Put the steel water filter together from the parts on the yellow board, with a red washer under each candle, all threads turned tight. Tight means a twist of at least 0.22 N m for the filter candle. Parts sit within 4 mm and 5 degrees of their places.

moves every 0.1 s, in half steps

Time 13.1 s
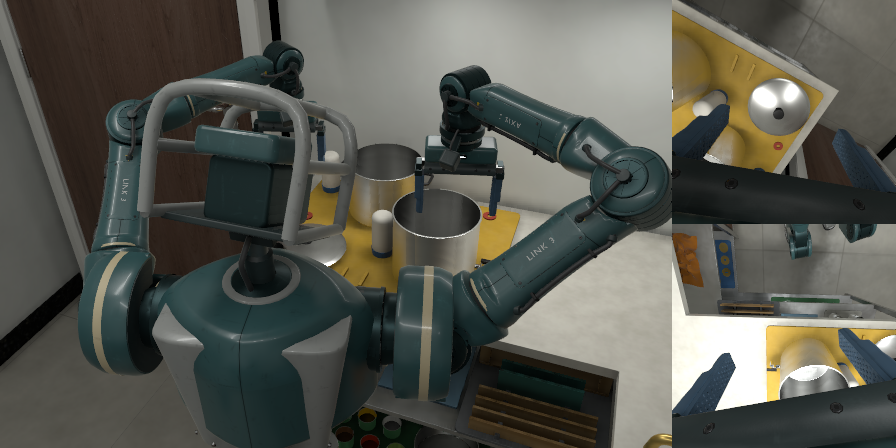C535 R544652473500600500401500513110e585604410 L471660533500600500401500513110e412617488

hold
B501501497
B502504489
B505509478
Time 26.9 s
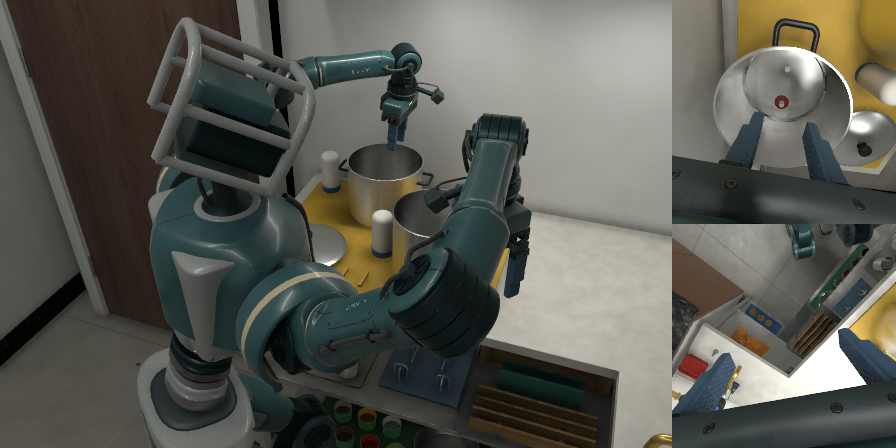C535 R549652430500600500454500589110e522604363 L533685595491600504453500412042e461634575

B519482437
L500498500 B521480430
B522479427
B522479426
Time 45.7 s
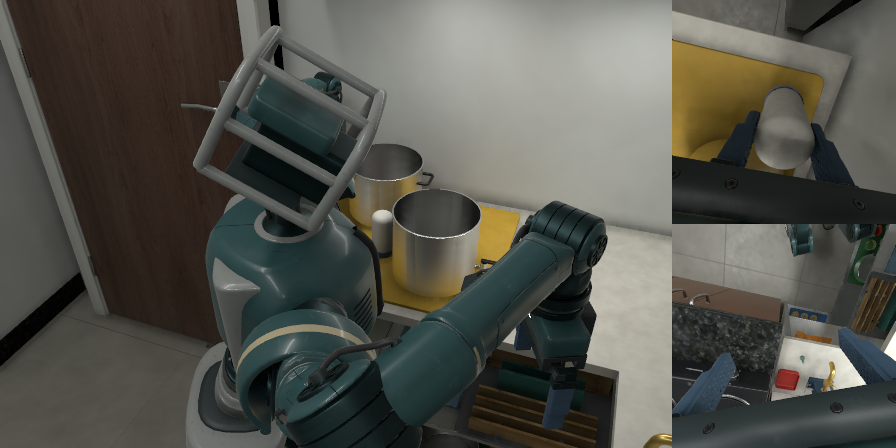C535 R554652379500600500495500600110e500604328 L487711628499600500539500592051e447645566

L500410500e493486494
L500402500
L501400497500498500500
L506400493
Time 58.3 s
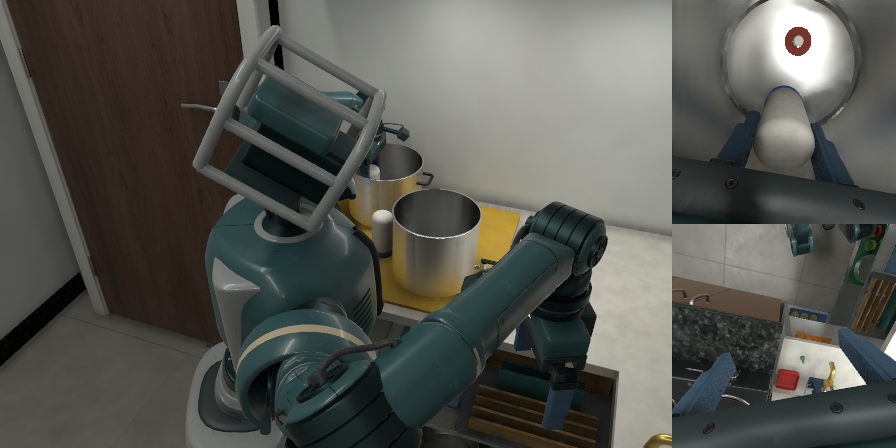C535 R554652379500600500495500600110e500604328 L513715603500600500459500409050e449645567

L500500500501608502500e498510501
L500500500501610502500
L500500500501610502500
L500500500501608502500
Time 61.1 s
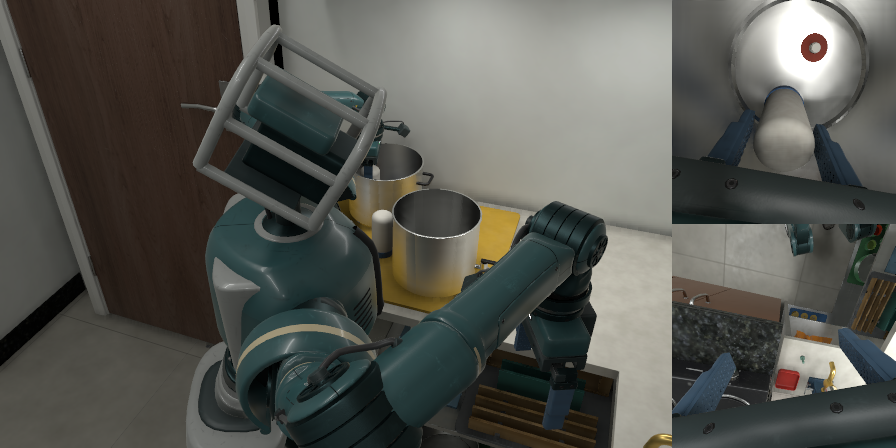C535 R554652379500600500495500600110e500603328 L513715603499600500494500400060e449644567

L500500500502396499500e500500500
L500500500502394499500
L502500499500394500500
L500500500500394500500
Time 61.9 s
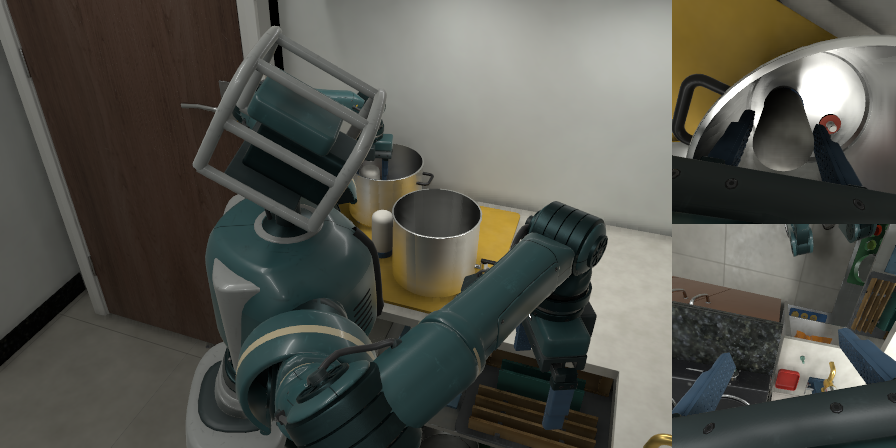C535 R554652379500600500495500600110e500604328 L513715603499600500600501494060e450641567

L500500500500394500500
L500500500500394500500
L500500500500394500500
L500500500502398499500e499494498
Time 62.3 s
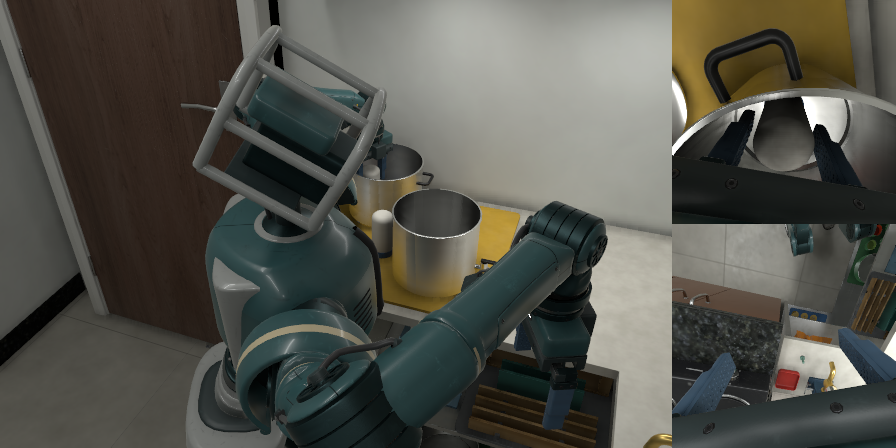C535 R554652379500600500495500600110e500603328 L513715603499600500581501559060e451640567

L500500500502416499500
L500500500500440500500
L500500500500468500500
hold
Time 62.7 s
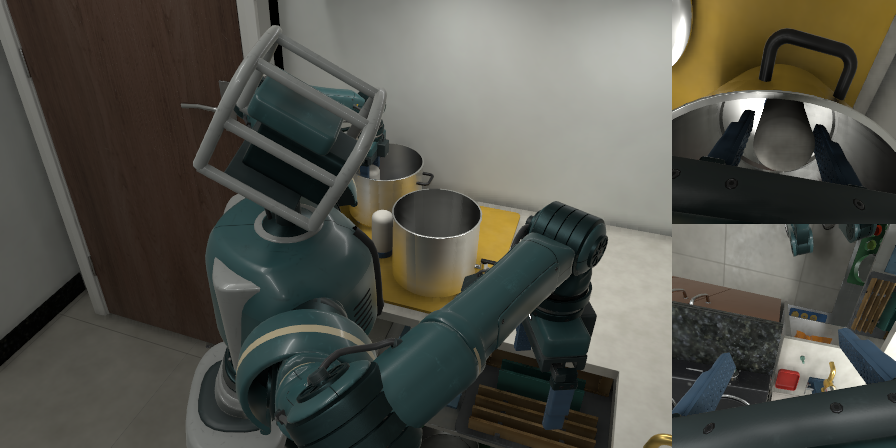C535 R554652379500600500495500600110e500604328 L513715603499600500538500592060e451639567

L500500500500498500500
L498500501500500500478
hold
L500500500
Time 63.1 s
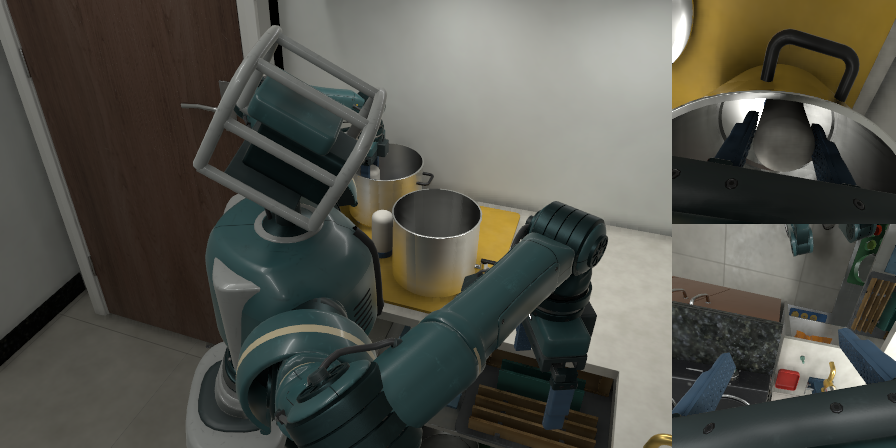C535 R554652379500600500495500600110e500604328 L513715603499600501536500593053e451639567

hold
L500500500500502500500
L500502500500516500500
L500502500500534500500
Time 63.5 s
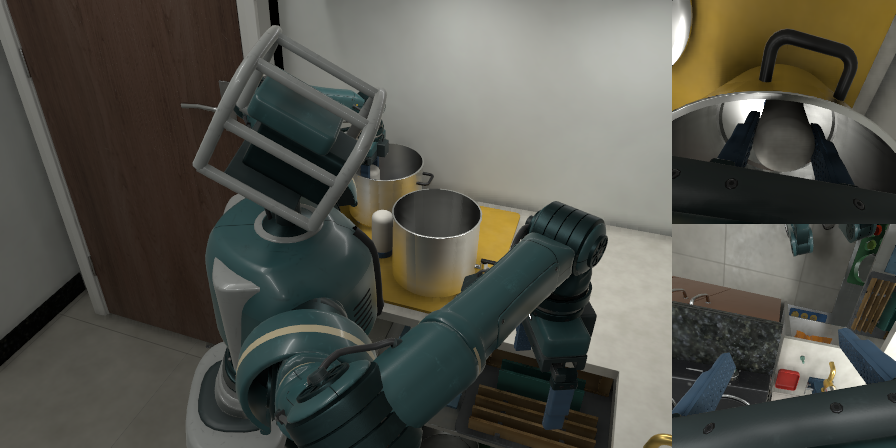C535 R554652379500600500495500600110e500604328 L513715603499600501538500593050e451639567

L500502500498566501500e499512503
L500502500498594501500
L500502500498606501500
L500502500498608501500
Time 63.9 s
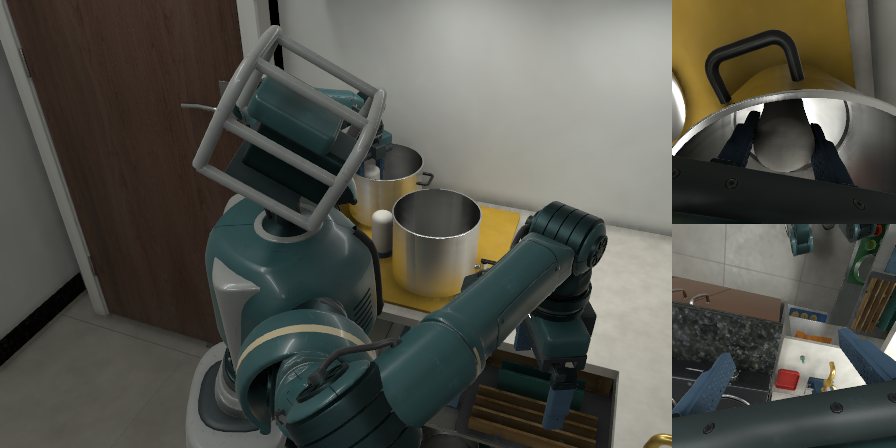C535 R554652379500600500495500600110e500603328 L513715603500600501586500551050e450640567

L500502500499610503500e499514503
L500502500499608503500
L500502500499610503500
L500502500499610503500
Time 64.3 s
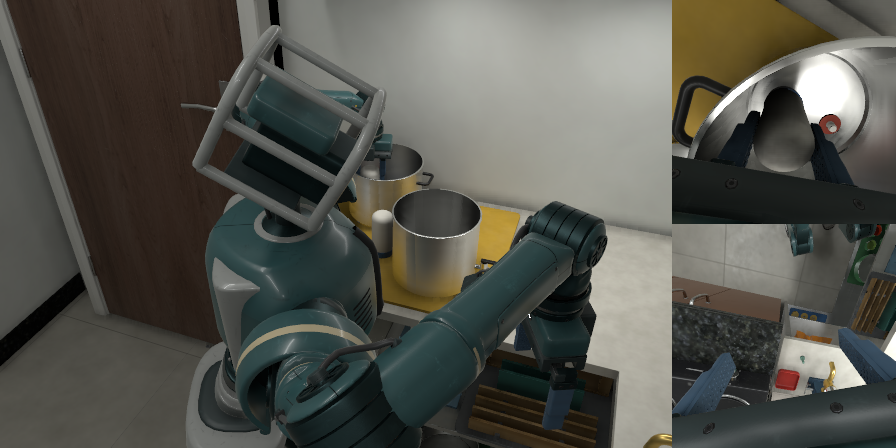C535 R554652379500600500495500600110e500603328 L513715603500600501599500484050e450642567

L500502500499610503500e501510502
L500502500501608502500
L500502500501610502500
L500502500501610502500
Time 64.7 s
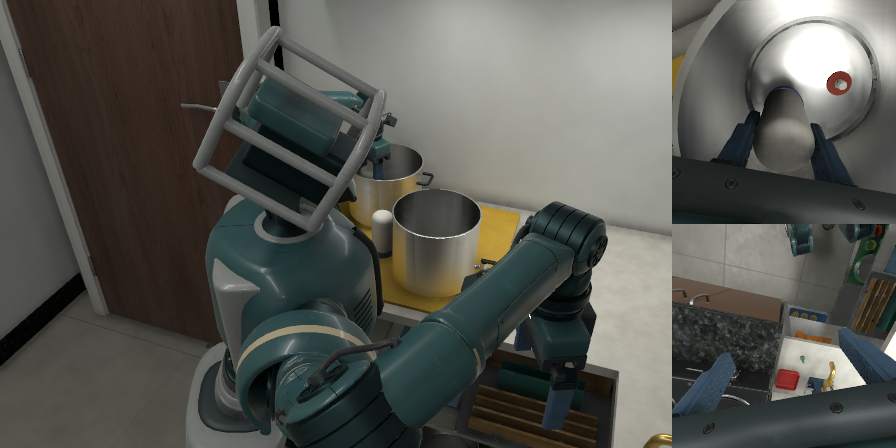C535 R554652379500600500495500600110e500604328 L513715603500600500547500412050e450643567

L500502500501610502500e498508501
L500502500501608502500
L500502500501608502500
L500500500501610502500e498508501
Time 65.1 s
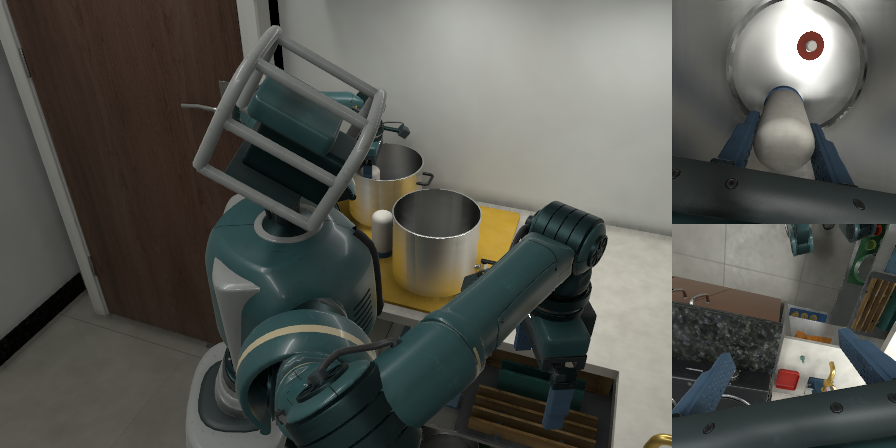C535 R554652379500600500495500600110e500604328 L513715603500600500469500405050e449644567

L500500500500610500500
L500500500500610500500
L500500500500608500500
L500500500500608500500e498510501
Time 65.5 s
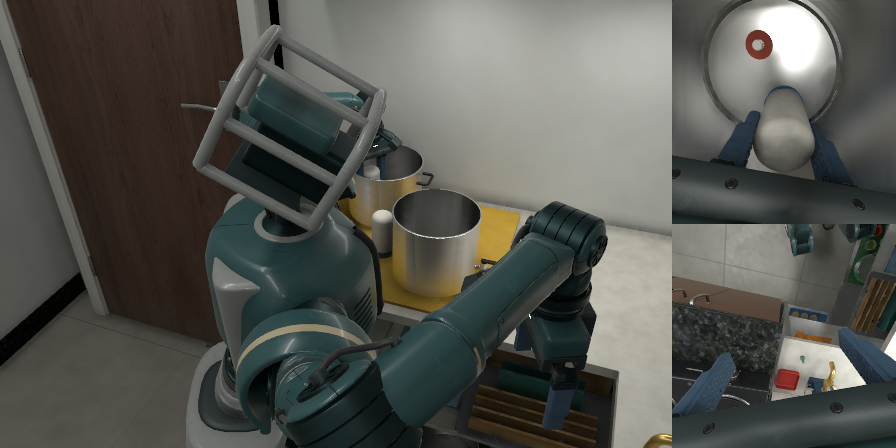C535 R554652379500600500495500600110e500603327 L513715603500600500410500457050e449645567

L500500500500608500500
L500500500501606502500
L500500500501588502500
L500500500501562502500
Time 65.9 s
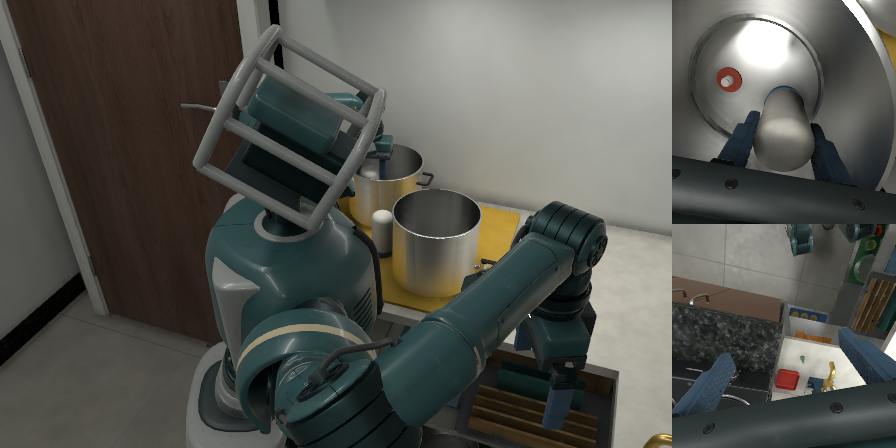C535 R554652379500600500495500600110e500603327 L513716603500600500404500529050e449646567

L500500500501534502500
hold
hold
hold
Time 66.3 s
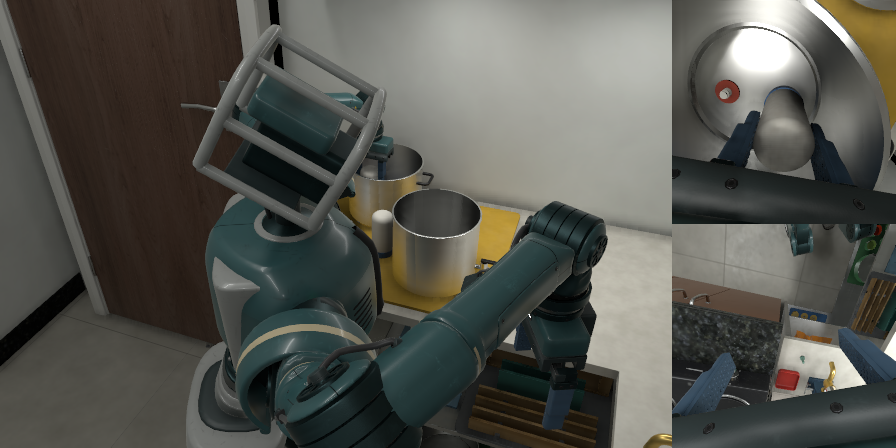C535 R554652379500600500495500600110e500603327 L513716603500600500410500544050e449646567

L500500500501500502511
hold
hold
hold
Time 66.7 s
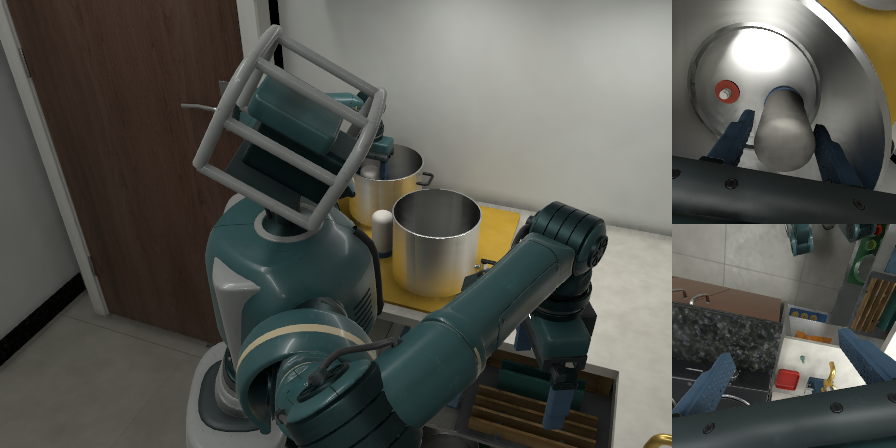C535 R554652379500600500495500600110e500603327 L513716603499600501410499544061e449646567

L500500500500482500500e500504500
L500500500500454500500
L500500500500426500500
L500500500500408500500e500498500
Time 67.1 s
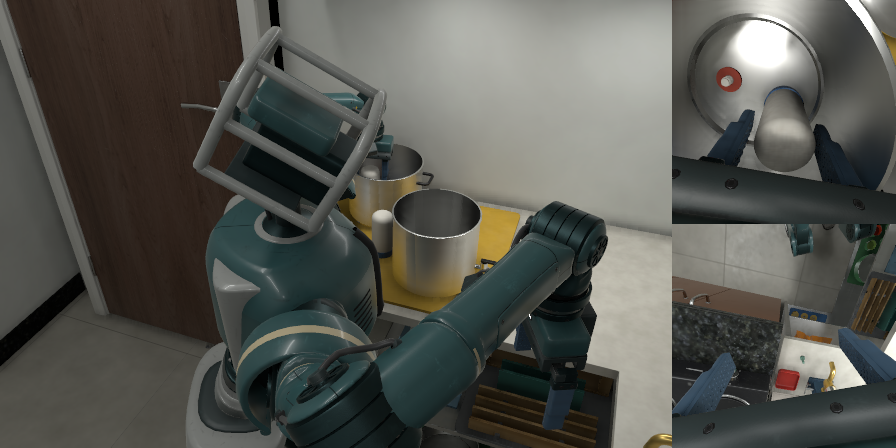C535 R554652379500600500495500600110e499604328 L513716603499600500401499514061e449646567

L500500500500398500500
L500500500502394499500
L500500500502394499500e500500500
L500500500502396499500
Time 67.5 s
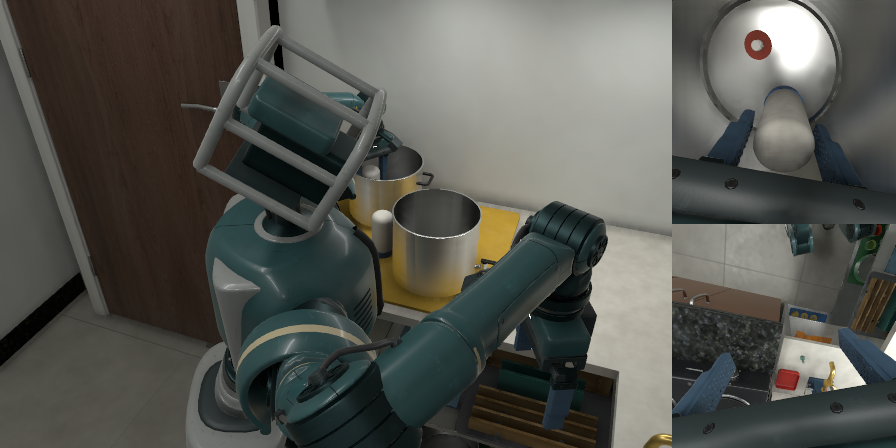C535 R554652379500600500495500600110e500604328 L513716603499600501419500441061e449645567

L500500500499394498500
L500500500499394498500
L498500501500394500500e500498500
L500500500500394500500
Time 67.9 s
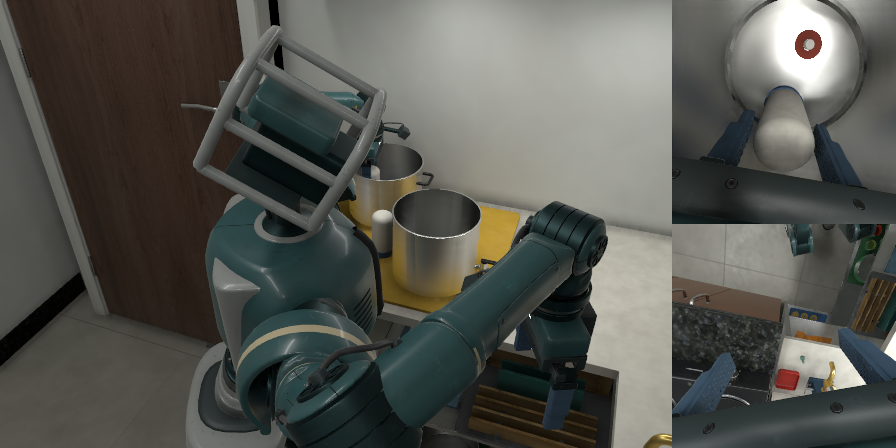C535 R554652379500600500495500600110e500604328 L513716603500600500475500403061e449644567

L502500499502394499500
L500500500502394499500e502494499
L500500500500394500500
L500500500500394500500e503498501
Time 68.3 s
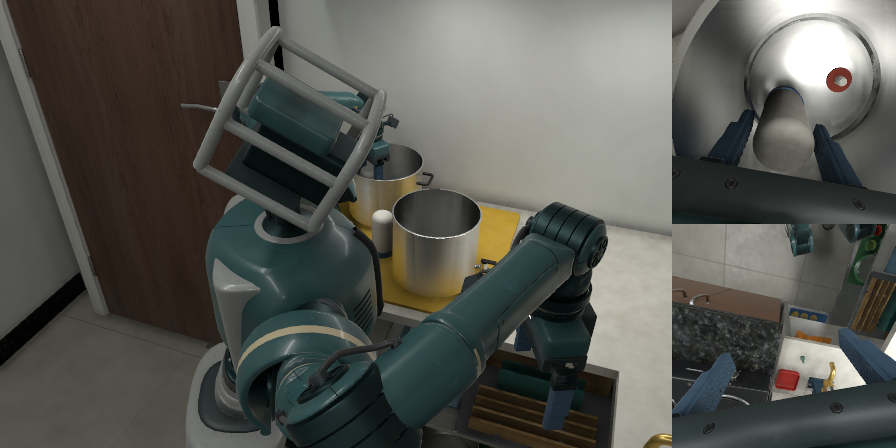C535 R554652379500600500495500600110e500604328 L513716603500600500559500419061e450643567

L500500500500396500500
L500500500500394500500
L500500500500394500500e502494499
L500500500502394499500
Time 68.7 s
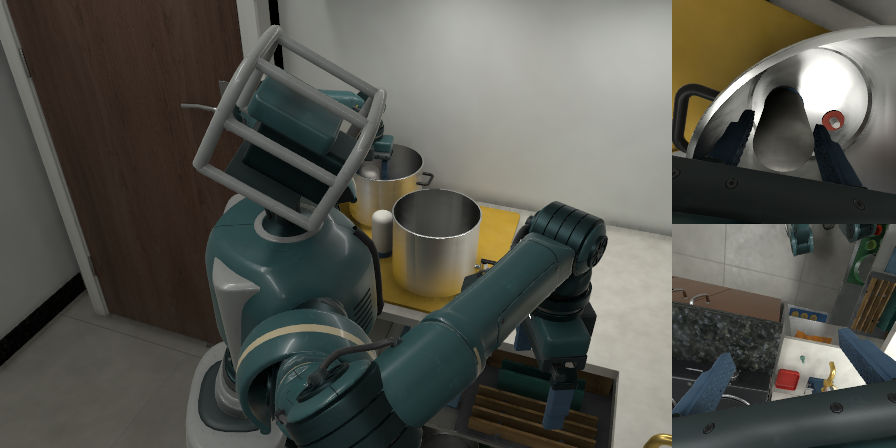C535 R554652379500600500495500600110e500604328 L513716603499600500599501484061e450642567

L500500500502394499500e500500500
L500500500500394500500
L500500500500394500500
L500500500500394500500
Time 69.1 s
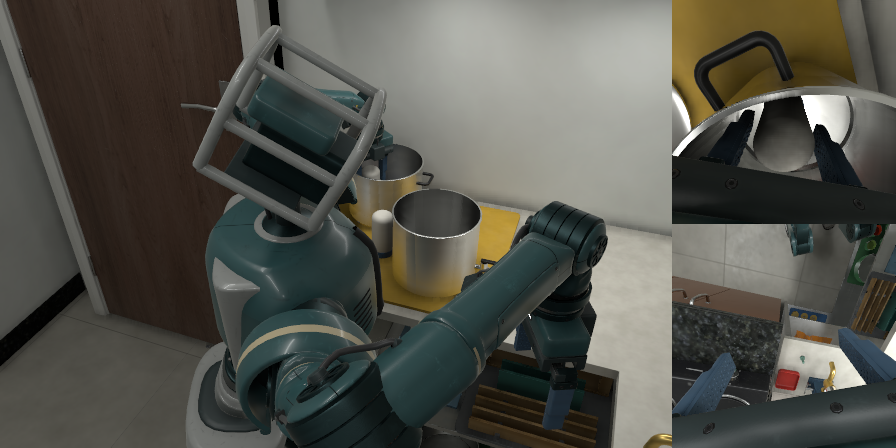C535 R554652379500600500495500600110e500604328 L513716603500600500586500550061e451640567

L500500500500404500500
L500500500500426500500e500500500
L500500500500454500500
L500500500500480500500
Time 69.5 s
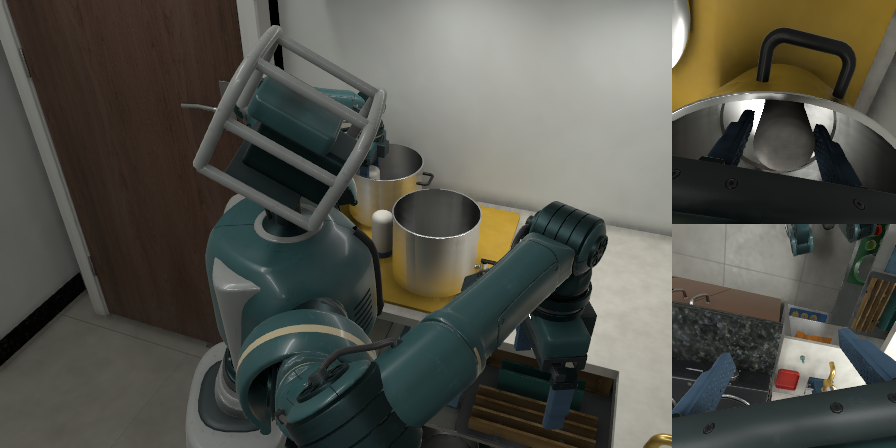C535 R554652379500600500495500600110e500604328 L513715603499600500538500592061e451640567

hold
hold
L500500500500500500478
hold
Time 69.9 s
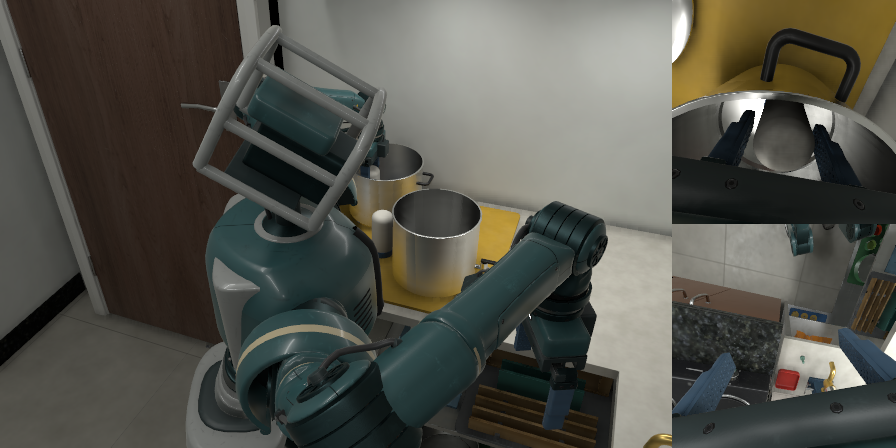C535 R554652379500600500495500600110e500604328 L513715603499600500536500593060e451639567

hold
hold
L500504500500510500500
L500510500500524500500
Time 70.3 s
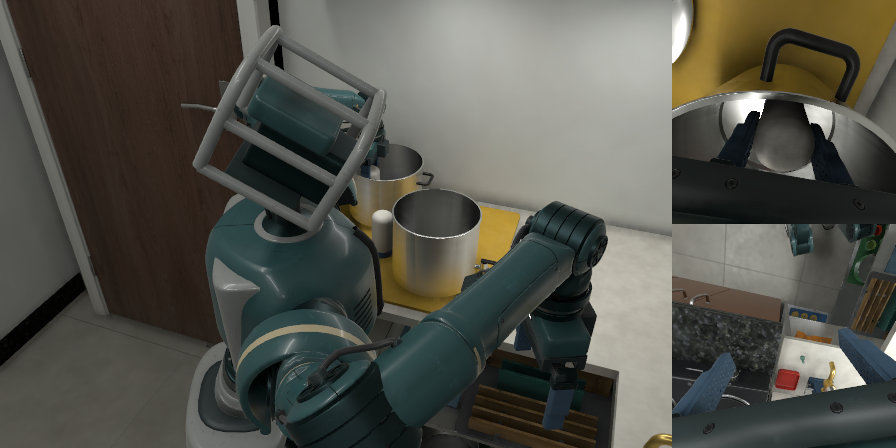C535 R554652379500600500495500600110e500603328 L513715603499600500538500592050e451639567

L500514500500550500500
L500514500500582500500
L500514500500604500500e496514501
L500514500500608500500
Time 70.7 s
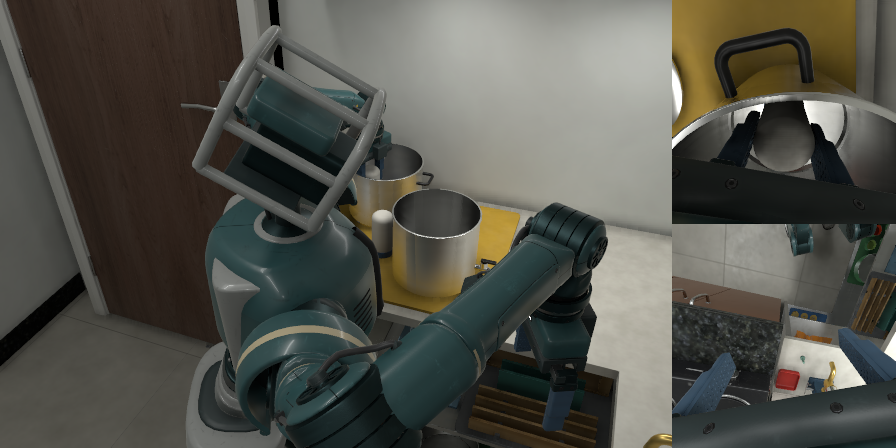C535 R554652379500600500495500600110e500603327 L513716603499600501573500568050e451640567

L500514500498610501500
L500514500498610501500
L500514500498612501500e498510501
L500514500499610503500e498510501
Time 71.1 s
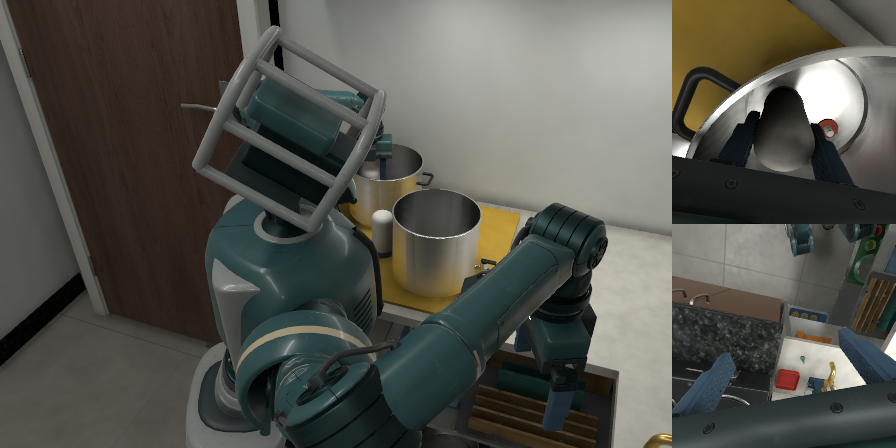C535 R554652378500600500495500600110e500604328 L513716603500600501599500484050e450642567

L500512500499610503500e501508502
L500512500499612503500e501508502
L500512500499612503500e501508502
L500512500499610503500e501508502
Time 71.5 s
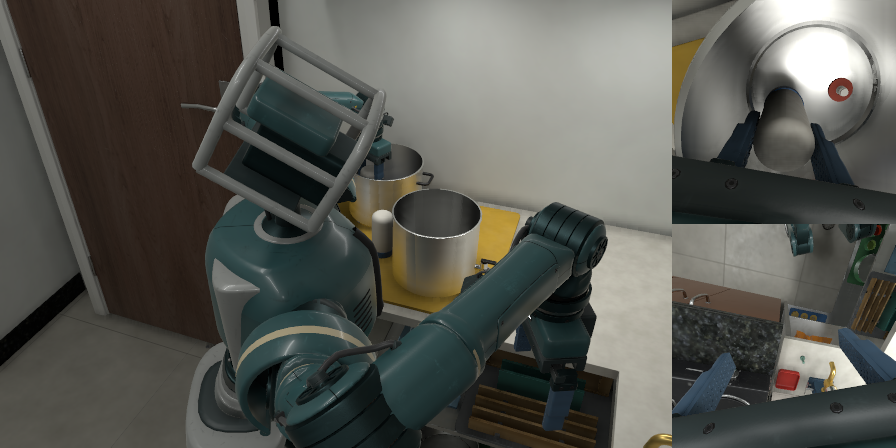C535 R554652379500600500495500600110e500604328 L513716603500600500557500418050e449643567

L500512500499612503500e503508503
L500512500499612503500e503508503
L500512500501610502500e503508503
L500512500501610502500e503508503
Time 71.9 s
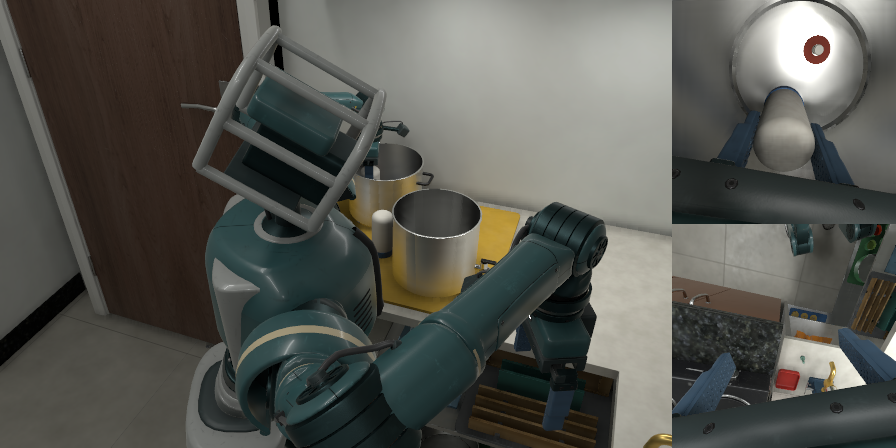C535 R554652379500600500495500600110e500604328 L513716603500600500490500401050e449645567

L500512500501612502500e503508503
L500512500501610502500
L500512500501610502500
L500512500501612502500
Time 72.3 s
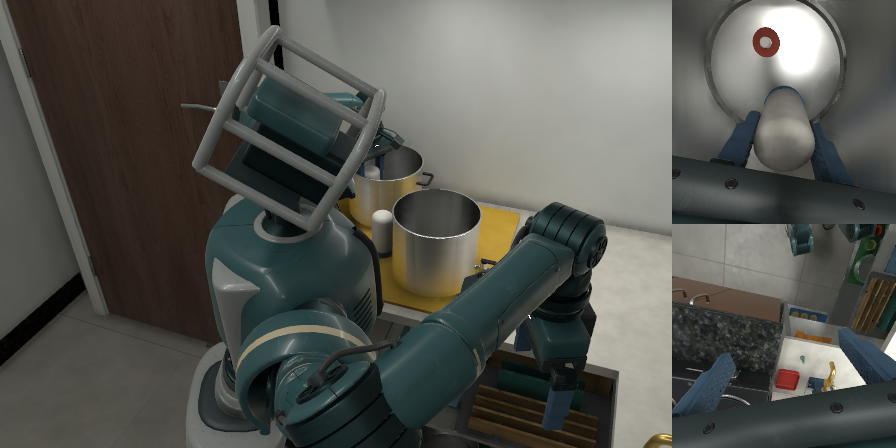C535 R554652379500600500495500600110e500603328 L513716603500600500421500439050e449645567

L500512500501612502500e501510502
L500512500501612502500
L500510500501600502500
L500510500501576502500
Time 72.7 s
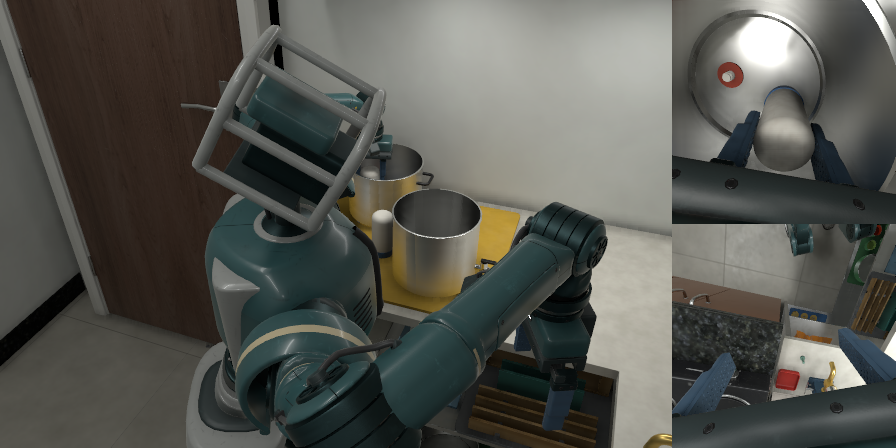C535 R554652379500600500495500600110e500603327 L513716603500600500401500515050e449646568

L500510500501550502500
hold
L500510500499508503500
hold
hold
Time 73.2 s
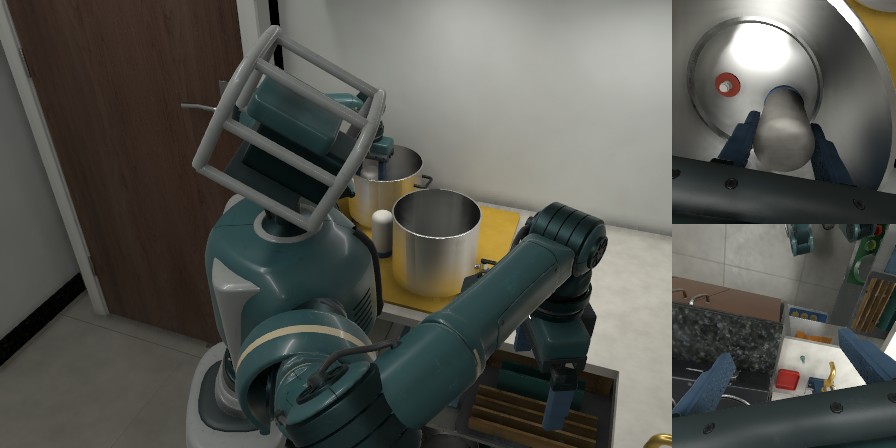C535 R554652379500600500495500600110e500603327 L513716603500600501409500542050e449646568

L500506500
L500502500499504503511
hold
hold
L497500499500502500500
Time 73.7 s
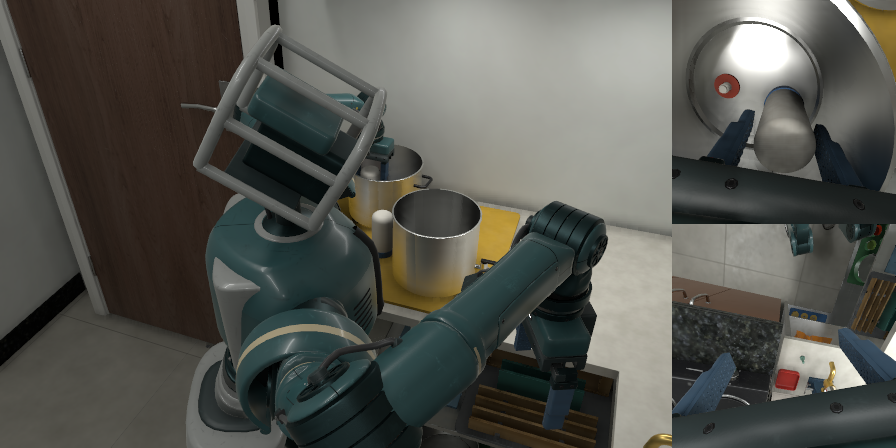C535 R554652379500600500495500600110e500603328 L513716603499600500410499543061e449646568

L498496501
L500478500
L501458497500498500500e495502498
L501434491500488500500e490502495
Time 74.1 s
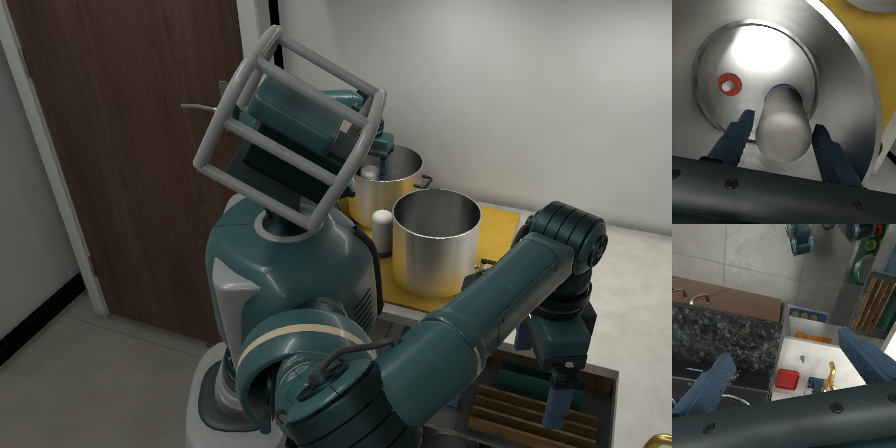C535 R554652379500600500495500600110e500603328 L513713603499600500410499543061e448646567

L502418482500474500504
L502418463500450500500
L505430440500428500506
L507454424500416500500
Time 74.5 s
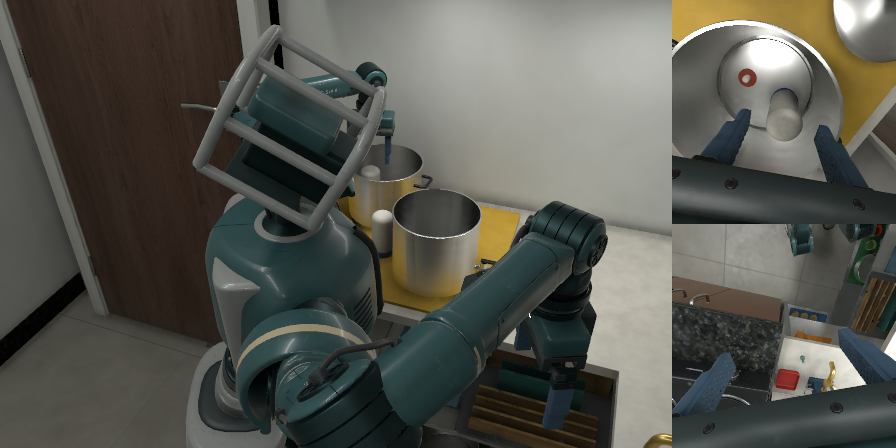C535 R554652379500600500495500600110e500603328 L514695595500600501400500510068e445644565

L508476415498412501504
L508492411498410501500e486492491
L507500409500412500500e488496492
L509502402499418498500
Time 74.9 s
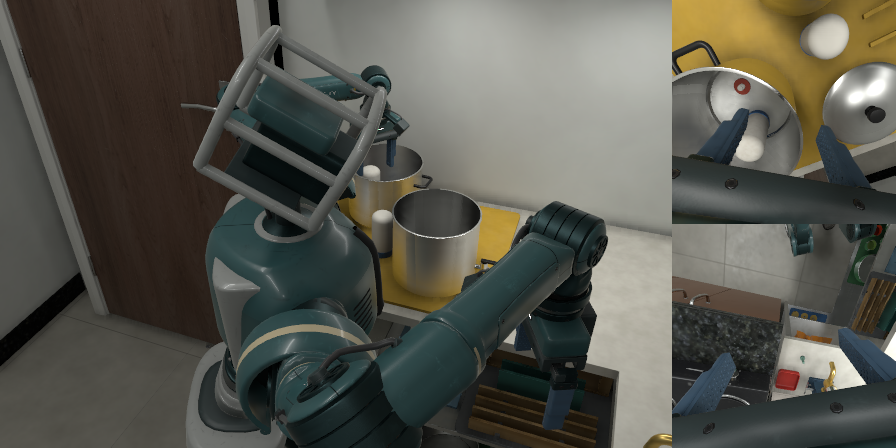C535 R554652379500600500495500600110e500604328 L515692576499600501415500447072e442641563

L509506402499430498500
L509522408498456501500
L507540420498482501503
L504548449
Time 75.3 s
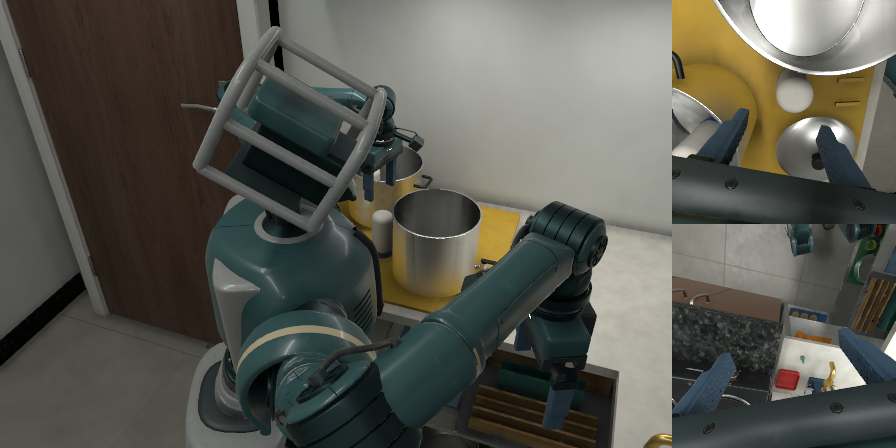C535 R554652379500600500495500600110e500604328 L517695559499600501438500422072e443639563

L502544478
L502528493
hold
hold
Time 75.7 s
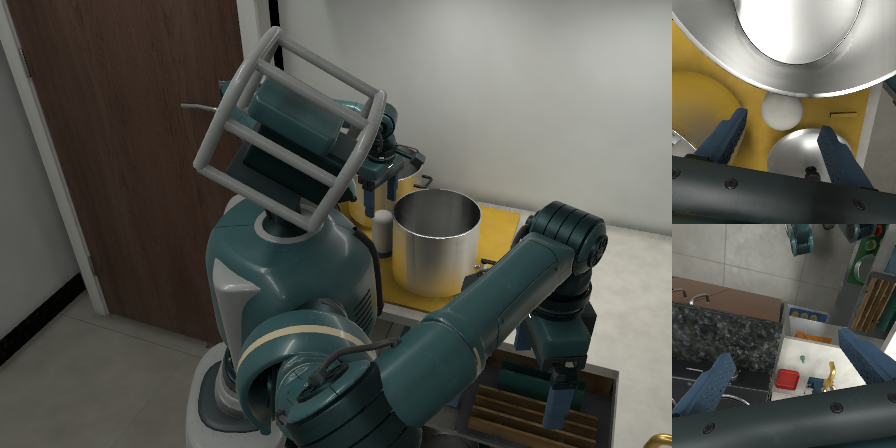C535 R554652379500600500495500600110e500604328 L517702554499600501438500421075e444639564

hold
L500500500
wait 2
L503516501500498500494
L505534502e509506507
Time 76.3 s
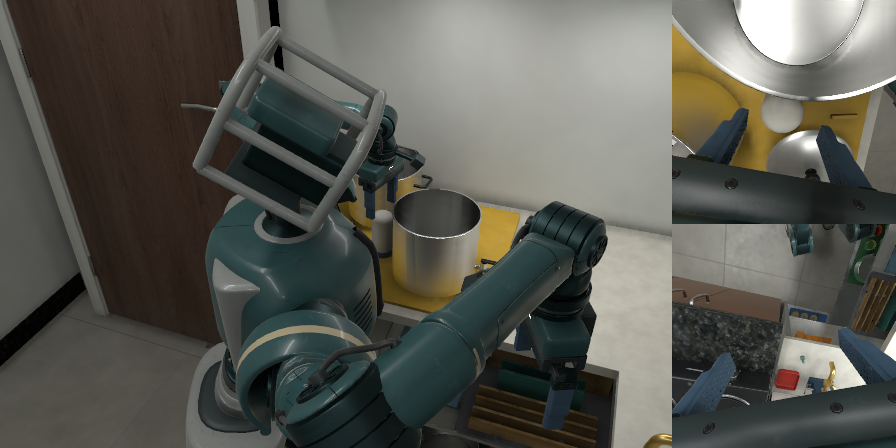C535 R554652379500600500495500600110e499604328 L517704554499600500439500421073e444639564

L503548503500500500500e512510508
L503554501
L500550500
L500540500
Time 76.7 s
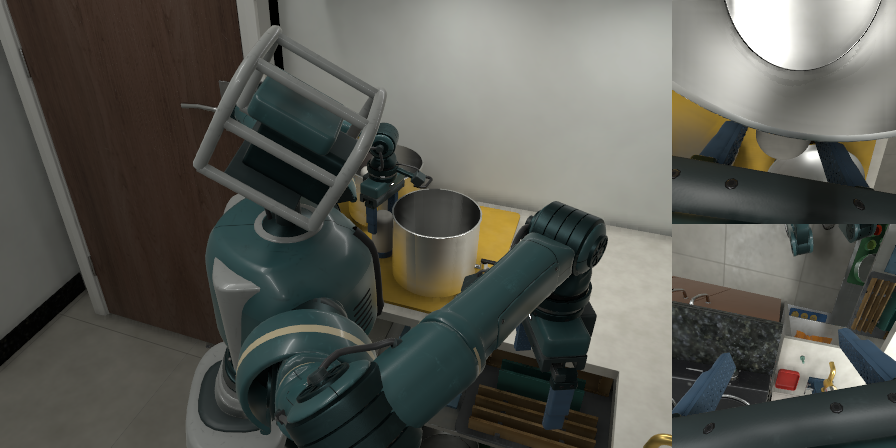C535 R554652379500600500495500600110e500604328 L518715554499600500438500421069e447640565

L500522500
hold
hold
L500500500500500500470
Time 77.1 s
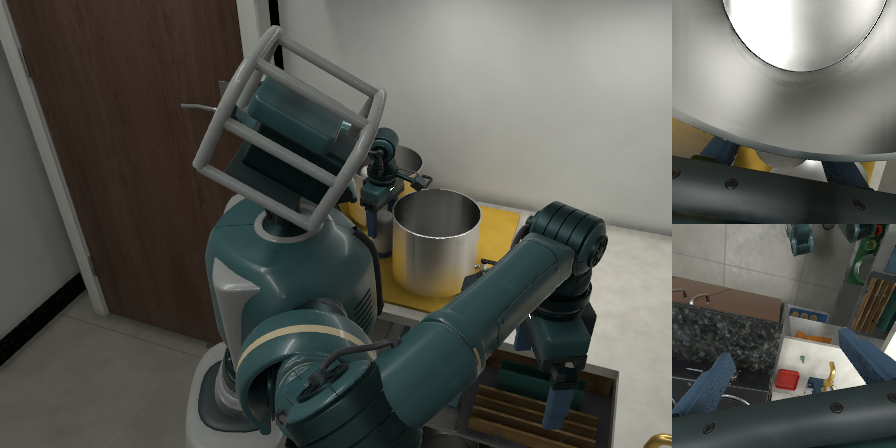C535 R554652379500600500495500600110e500604328 L518717554499600500439500421069e448640566

hold
hold
hold
hold
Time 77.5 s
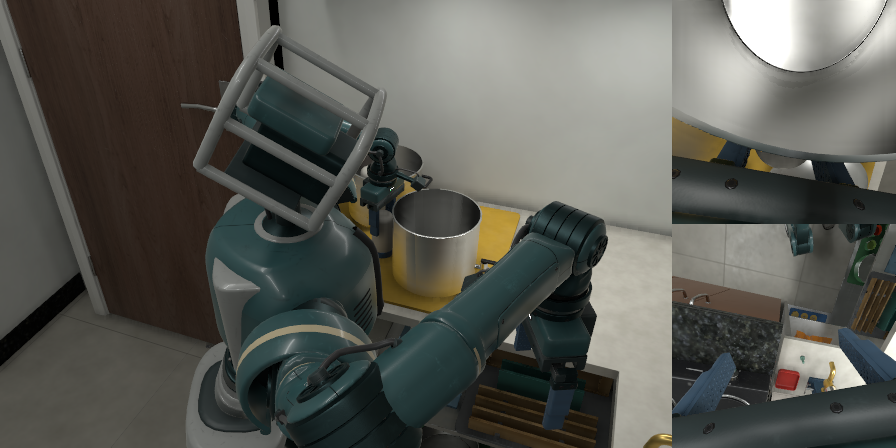C535 R554652379500600500495500600110e500604328 L518717554499600500439500421050e448640566

hold
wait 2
L500476500
L500448500
L500422500
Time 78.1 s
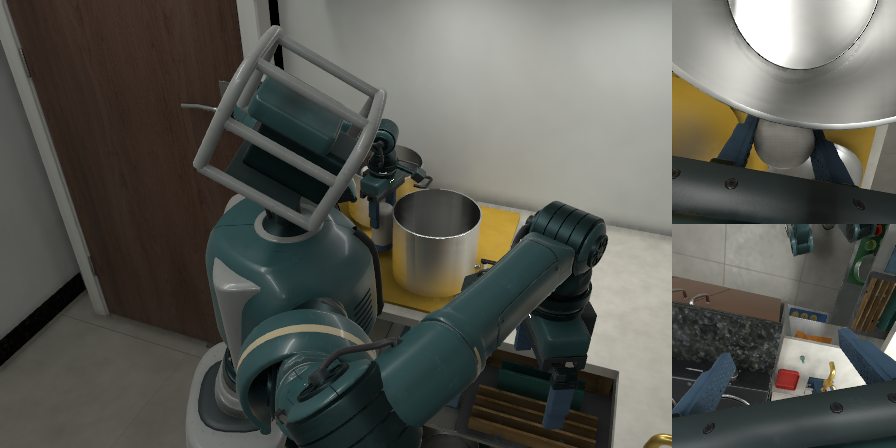C535 R554652379500600500495500600110e500604328 L518710554499600500439500421050e446640565

L500404500
L501394502500494500500e492506497
L501392502500484500500e501508502
L502408506500454500500
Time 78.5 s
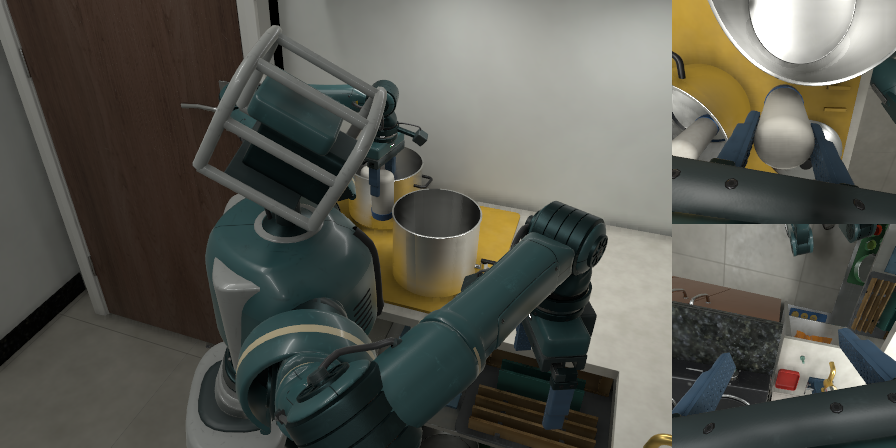C535 R554652379500600500495500600110e500604328 L518688555500600501446500416050e444640564

L504426511500424500500
L508442520500408500500
L511456528500406500500
L513468534500406500500
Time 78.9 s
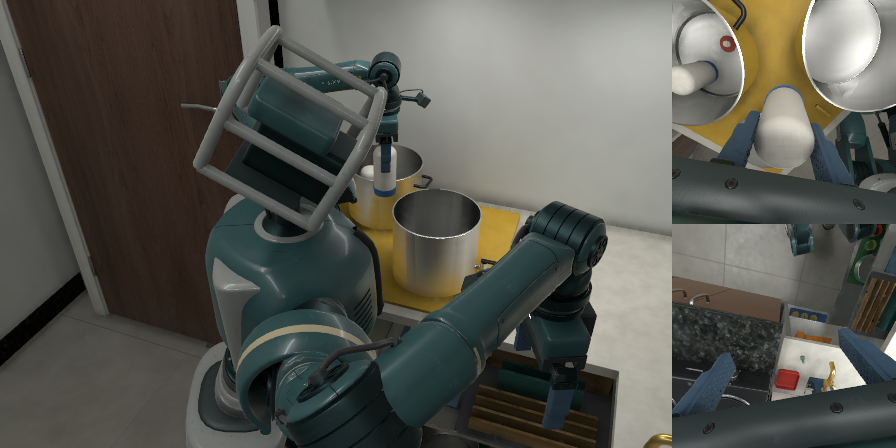C535 R554652379500600500495500600110e500604328 L519677559500600500502500400050e446636564

L513478538500406500500e511482500
L514486542500406500500e511484500
L514492542502406499500e511484500
L514496542502406499500
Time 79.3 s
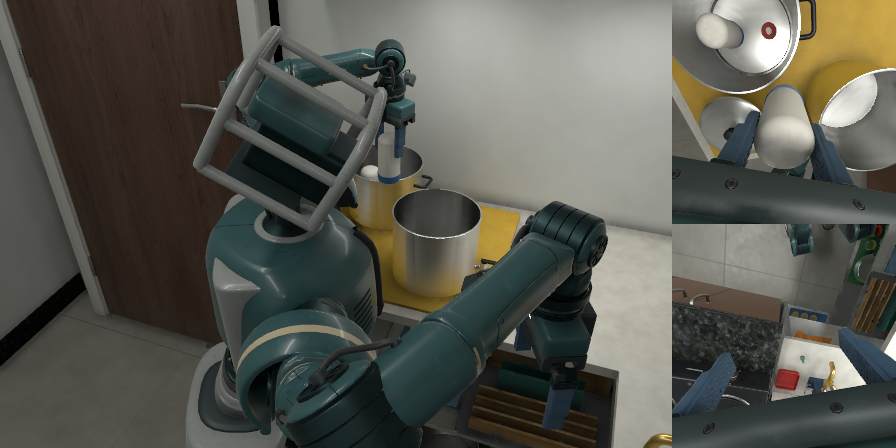C535 R554652379500600500495500600110e500604328 L522674567500600500566500425050e449633564

L514498542500406500500
L515500544500406500500
L515500544502406499500
L516498545502406499500
